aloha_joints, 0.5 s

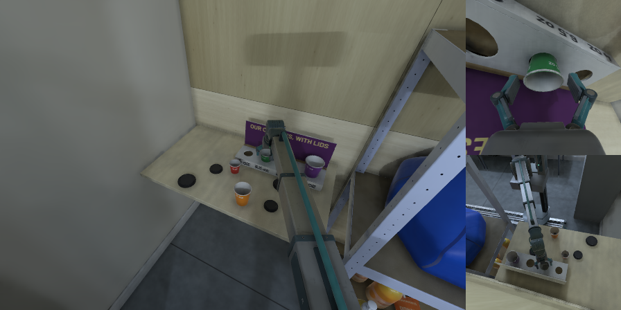R joints -28 91 186 186 0 -71 0, 858 421 81, 31 16 -94, -46 89 0, 86. Torso joints 604. Camera 31 208 783, 68 34 -65, 45 -89 0
[-0.480, 1.595, 0.186, 0.186, 0.002, -1.238, 0.001, 0.90, 0.604]

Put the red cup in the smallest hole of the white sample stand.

[-0.566, 1.643, 0.173, 0.173, 0.001, -1.264, 0.001, 0.82, 0.604]
